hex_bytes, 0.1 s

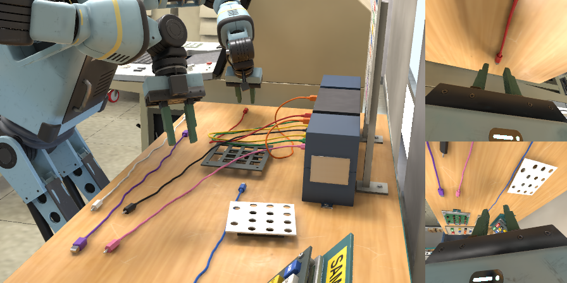R -57 350 1032, 18 87 -47, 94 -1 35, 32. L 113 477 1808, 12 86 49, -97 0 23, 33. Base. Camera 528, 0 33 94, 100 0 0

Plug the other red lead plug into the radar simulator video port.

800800800800800800B60828801860800800800BA8800800800
